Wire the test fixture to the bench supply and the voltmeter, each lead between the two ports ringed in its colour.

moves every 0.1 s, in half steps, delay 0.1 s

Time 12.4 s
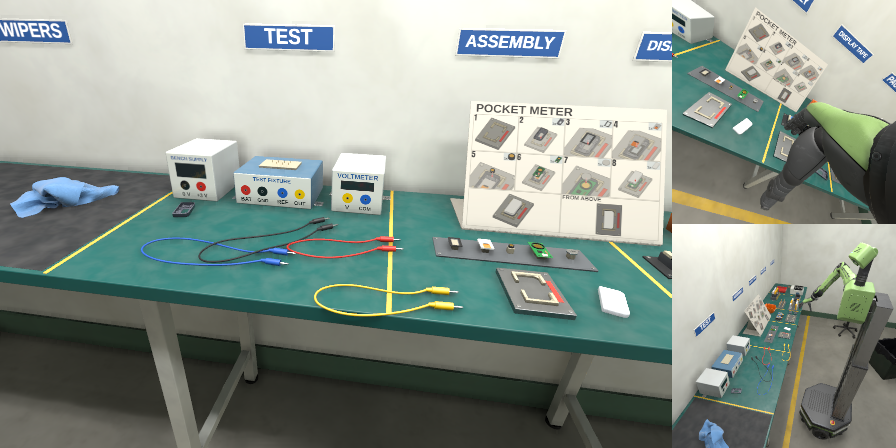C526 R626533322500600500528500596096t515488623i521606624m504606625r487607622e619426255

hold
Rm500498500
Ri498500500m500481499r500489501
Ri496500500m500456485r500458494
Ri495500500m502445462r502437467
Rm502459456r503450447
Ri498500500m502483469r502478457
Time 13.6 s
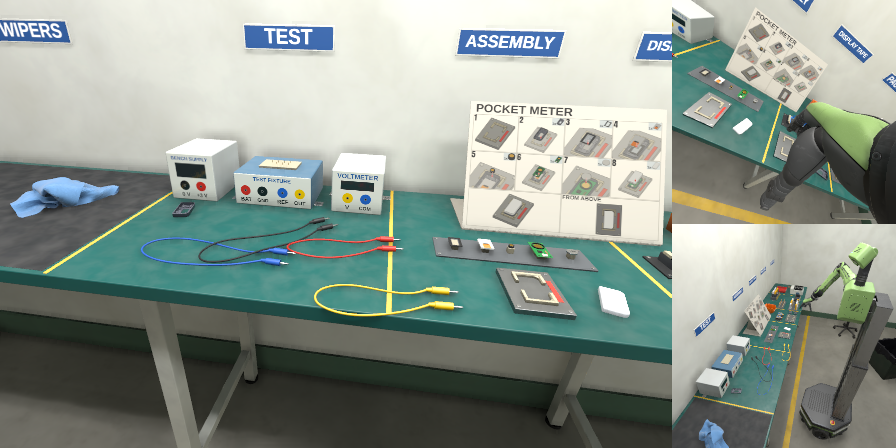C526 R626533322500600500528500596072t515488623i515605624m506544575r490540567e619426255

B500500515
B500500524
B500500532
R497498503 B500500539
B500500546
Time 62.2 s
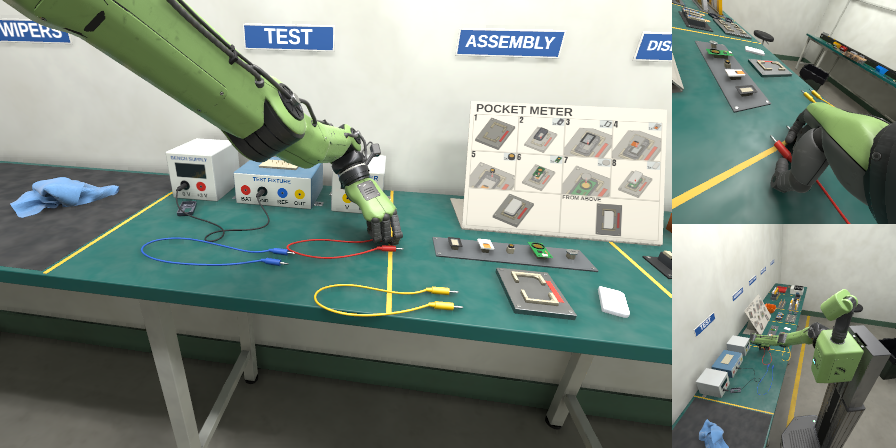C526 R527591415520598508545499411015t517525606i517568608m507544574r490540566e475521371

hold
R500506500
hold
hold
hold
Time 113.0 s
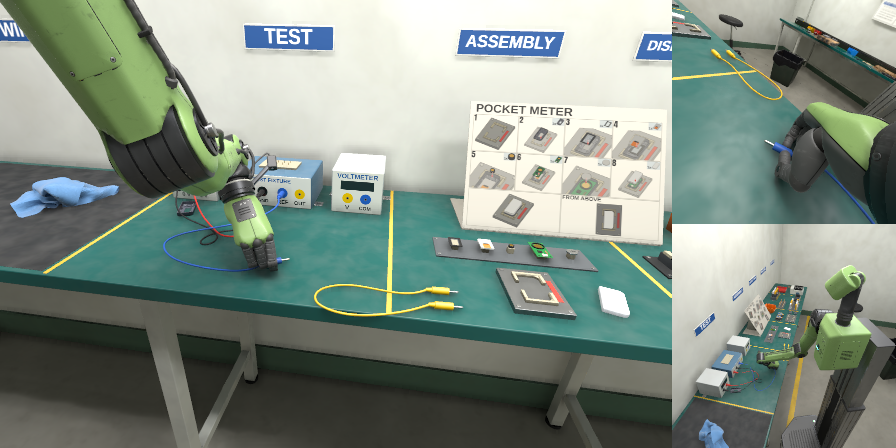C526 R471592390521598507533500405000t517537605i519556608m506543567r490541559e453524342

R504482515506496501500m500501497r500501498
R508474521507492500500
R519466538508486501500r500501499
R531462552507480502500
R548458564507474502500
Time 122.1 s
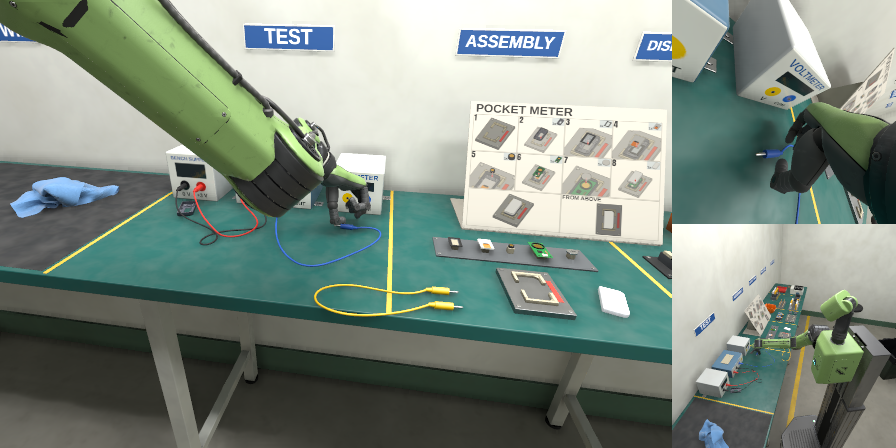C526 R510587427522595476577498564016t517525606i517569608m506543575r490540566e481531348

R497520502500500503500
R498514501501500502500
R500510500
R500506500503500500500
hold
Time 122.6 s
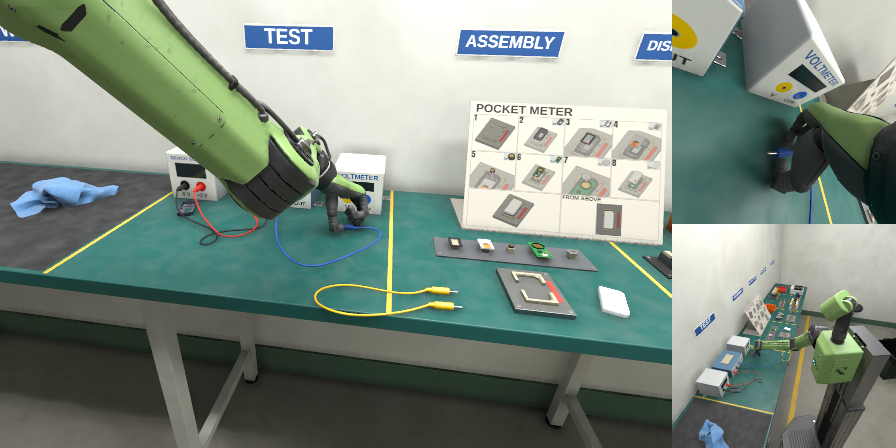C526 R509591428520595477576500565016t517525606i517569608m506543575r490540566e479532349

R499502498500500500500
hold
Ri500501500
Rt500504500i500496501
R497500500t500509500i501492501
R496498501t500506498i501494498m500500498r500500499
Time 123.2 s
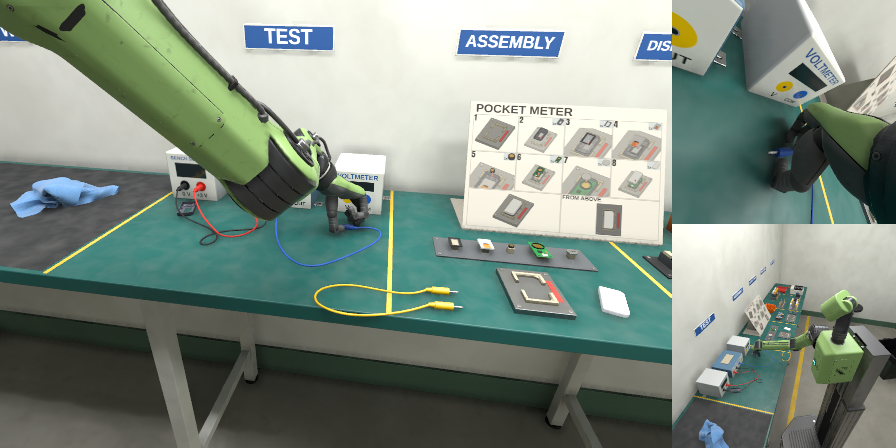C526 R509591428520595477576500565014t517526606i517568608m506543575r490540566e479532349

R496498501t501513494i502487493m500500497r500500497
Rt503520489i504482488m500500497
Rt502516492i503486492m500500497r500500497
Rt502516492i503486494m500500497r500500497
Rt503518489i503486495m500500497
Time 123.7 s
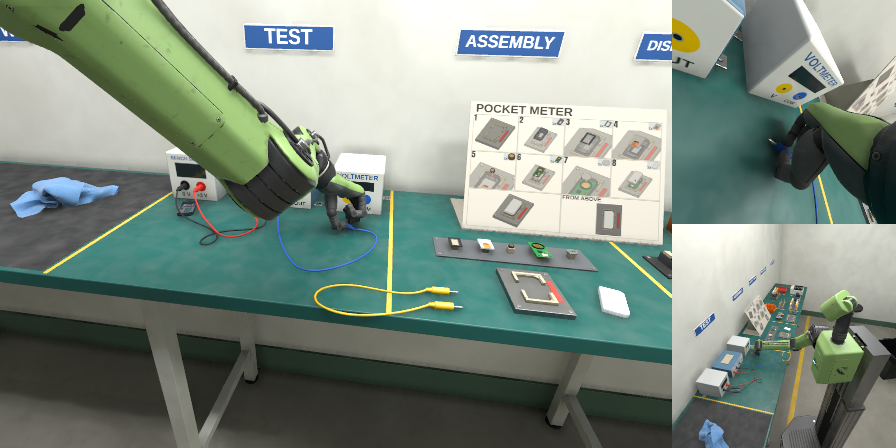C526 R509591428520595477576500565000t518536605i519557601m506543570r490540562e479532349

Rt503515490i501492499m500500497r500500497
R503508500501504502500t502515491i501491499m500500497
R504508499501508502500t502511494i501493501m500500497r500501497
R503510498502516503500t501508497i500495502m500500497
R502512496504524505500t501504498i499498502m500500497r500501498
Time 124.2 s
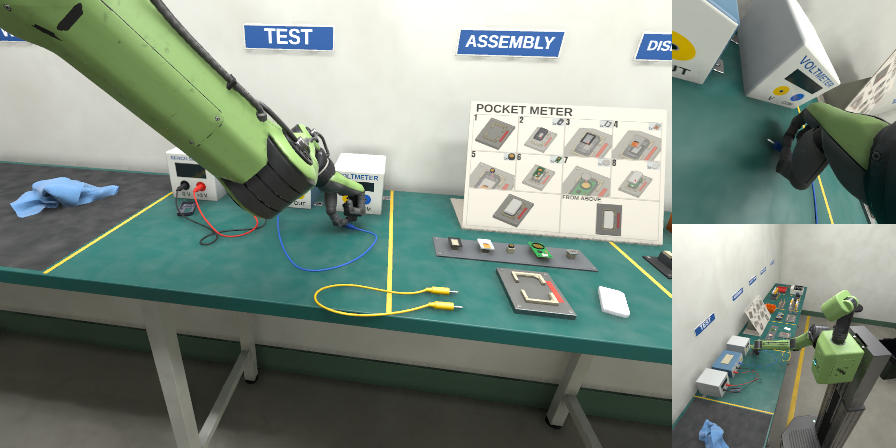C526 R508590428517596479579499561000t518541604i521552603m507544565r490541558e479532350

R504512495508530507500t500502500i498500503m500501498r500501499
R505512494508534507500t501501501i499501504m500501500
R504512492508536507500
R505512494509536506500t501501500i499503503m500500502r500500501
R505514494511536504500t501501500i499503504m500500502r500500502
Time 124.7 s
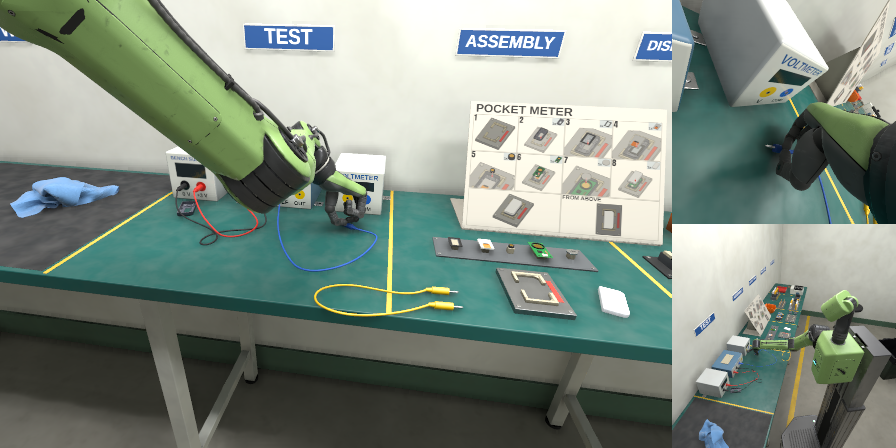C526 R508590429508598483592499539000t517539605i520552603m507544564r490542557e477532353

R504512492511536504500t501500500i499504504m500500503r500499503
R505512494512536503500m500500504r500499503
R505512494512536503500r500499503
R502512493514534502500m500499503r500499503
R502512493516534501500i499504504m500499503
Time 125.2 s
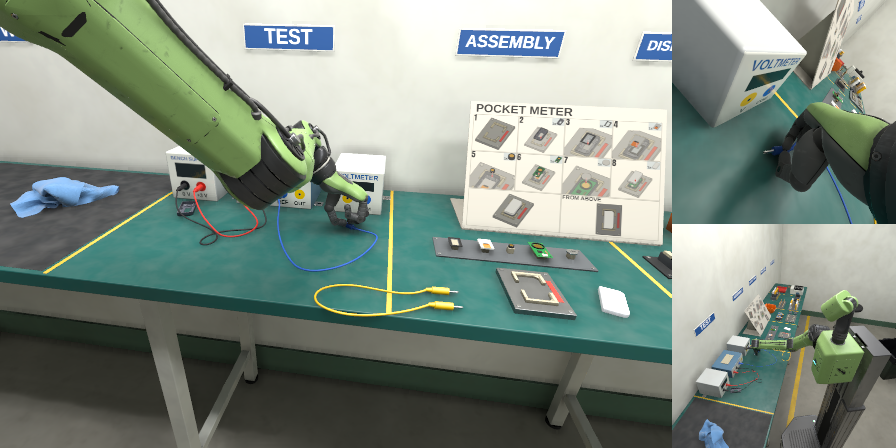C526 R508590429501600494600499509000t516537606i520552603m507544569r490541561e476532355

R502512493520532500500t501501500r500500502
R504512495522528499500
R502512493522522499500m500500501r500500502
R502512496522516499500
R502512496517510500500
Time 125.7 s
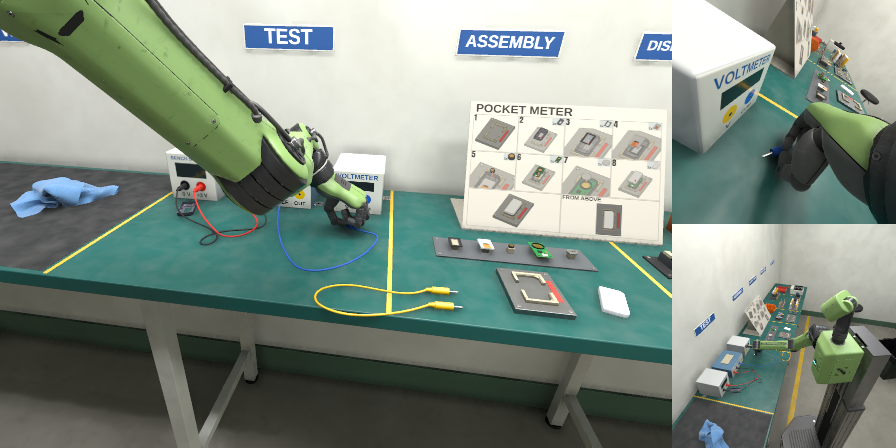C526 R508590428503599513599499486000t517537607i520552603m507543572r490541564e477533353

R502512496510506500500
Rm500501501
R503512498501502502500
hold
hold
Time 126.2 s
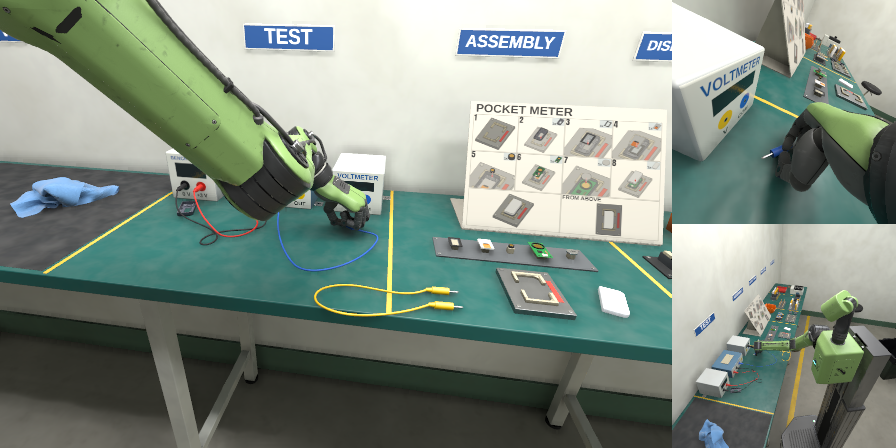C526 R508590429504598520598500483000t517537607i520552603m507544573r490540564e478533350

R502508499i499505504
R502502499500500500500t501499500i498507505
R503492498499500498500t501494500i498511505m500500501r500500501
R502482493498500497500t500491500i498513503r500500502
R500476487496498495500t500492501i499510501m499500501
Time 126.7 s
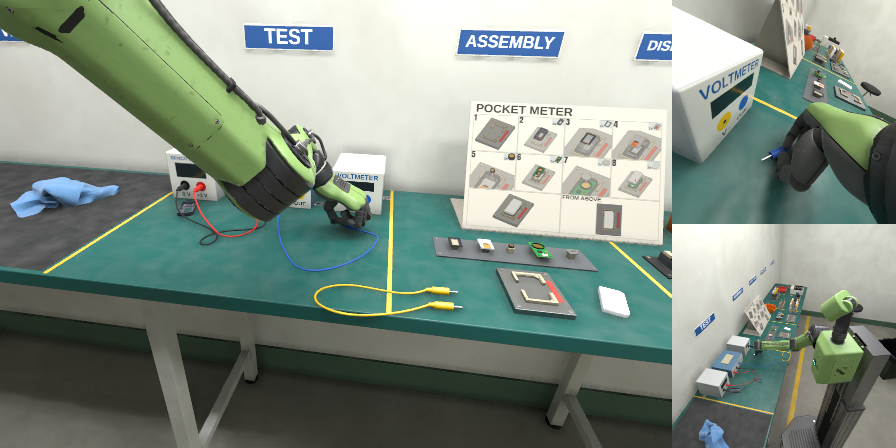C526 R509589428505598519598499483003t518534607i518560608m507544573r490540565e478533349

R499474478497492492500t500495500i499505500
R499480466494488489500m500500501
R499488458493486490500
R498496464494486492500
R498500474495490494500
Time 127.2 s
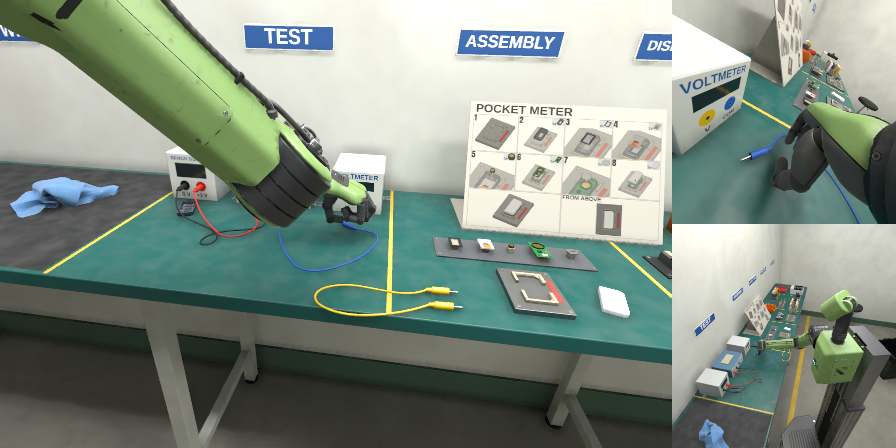C526 R509584421510598516599491491013t518527607i517567608m506544574r490540566e483531342

R498504487496494498500
R499502496
hold
hold
R496494508500496500500
R492486516502492499500
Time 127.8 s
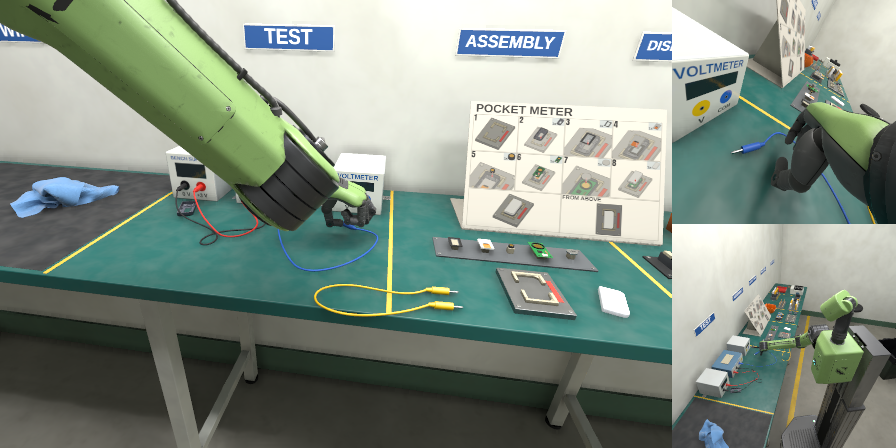C526 R508585418511598514599489495013t518527607i517567608m506544574r490540566e485531339

R481478532503482500500
R473476543501476502500
R466478548500472503500
R465484547500470503500
R469492536501476502500
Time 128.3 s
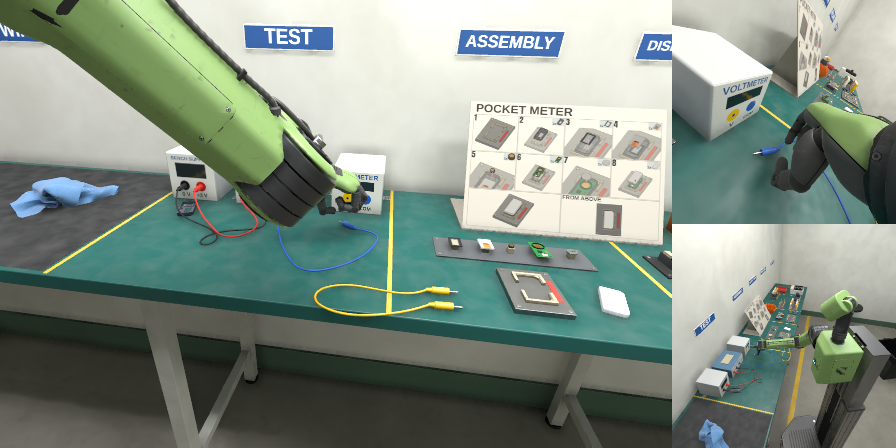C526 R503580426508598516599490511013t518527607i517567608m506544574r490540566e484531341

R477500522501484502500
R488502511501492502500
R495502504500496500500
hold
hold
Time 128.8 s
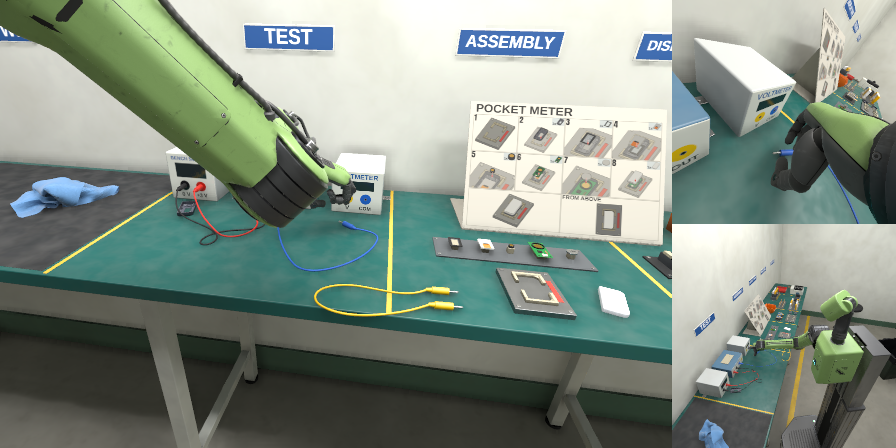C526 R498579432505598518597491524013t518527607i517567608m506544574r490540566e483532343

B500500499
B500500489
B500500471
R502500499 B500500453
B500500446
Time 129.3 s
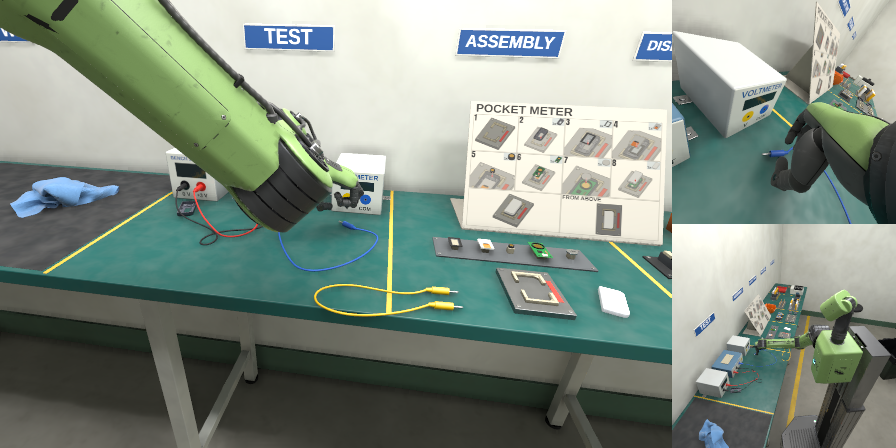C526 R505579426506598517598491520013t518527607i517567608m506544574r490540566e484532340

B500500452
B500500468
hold
R497498503
hold
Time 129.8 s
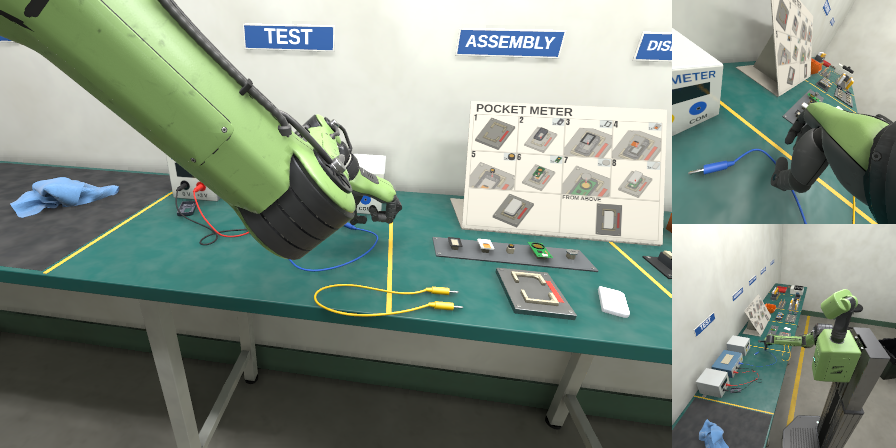C526 R520579412507598517599491508013t518527607i517567608m506544574r490540566e489532327

hold
hold
hold
R495496511500496500500t500499500i500501500
R488496522501492501500
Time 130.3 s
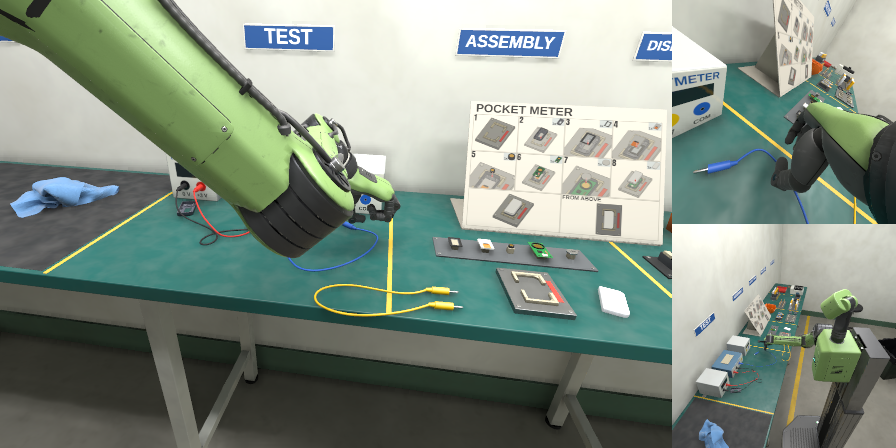C526 R519579412507598516599491508013t518527607i517567608m506544574r490540566e489532327

R477502539502484504500
R467510549503480506500
R460518553502478507500
R462526549502478507500
R468526536500482506500
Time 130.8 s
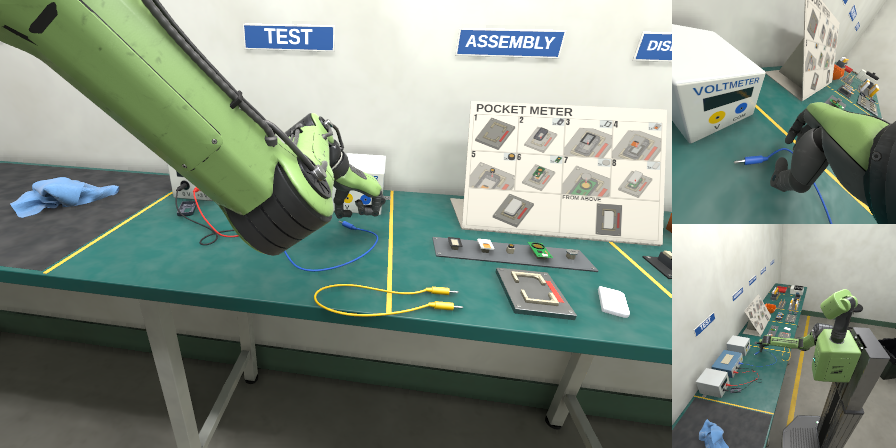C526 R512581423500598518597496523014t518526607i517568608m506544574r490540566e484535333

R478522520499490504500
R489512509500496503500
hold
hold
R499500499
hold
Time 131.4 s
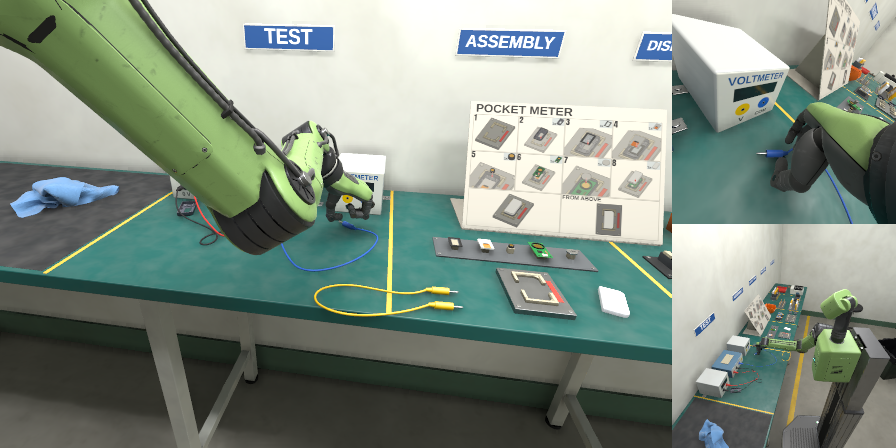C526 R508585427496598518595498530014t518526607i517568608m506544574r490540566e480537336

hold
R500504503
R503508506
R506512508499500501500
R505516510
R503520508500498503500
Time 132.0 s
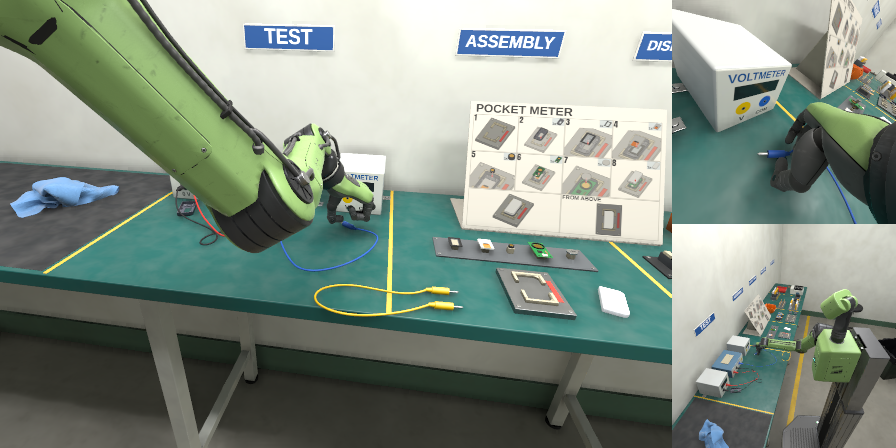C526 R509587429495598518595499530014t518526607i517568608m506544574r490540566e479537338

R503522506
R503518503
R501514501501500501500
R500510500
R500506500
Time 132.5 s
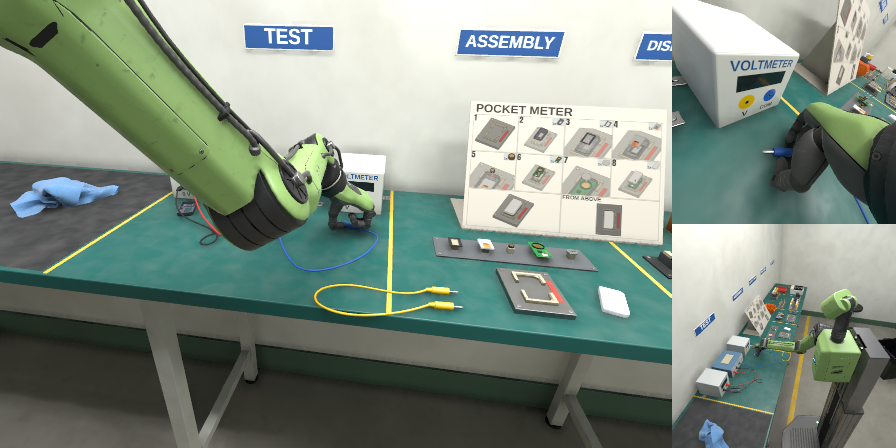C526 R509592429494598518595500531014t518526607i517568608m506544574r490540566e478537339

hold
hold
R500500500t500505500i501495500
R500498500
R500496500i500495500
Rt500502500i500495500
